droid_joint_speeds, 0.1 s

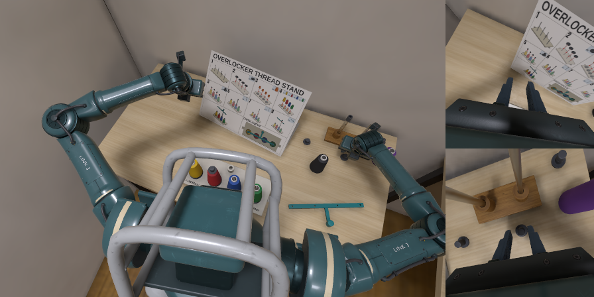R joints 77 63 -90 91 -109 66 46, 532 -390 52, 29 -8 -95, -24 -97 0, 33. L joints 116 50 -104 107 -96 76 58, 529 224 271, 47 1 -88, 1 -100 0, 29. Torso joints 376. Base. Camera 19 -44 963, 41 15 -90, 24 -97 -5

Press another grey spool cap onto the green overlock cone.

[0.00, 0.00, 0.00, 0.00, 0.00, 0.00, 0.00, 0.70, 0.00, 0.00, 0.00, 0.00, 0.00, 0.00, 0.00, 0.74, 0.000, 0.000, 0.000, 0.00]
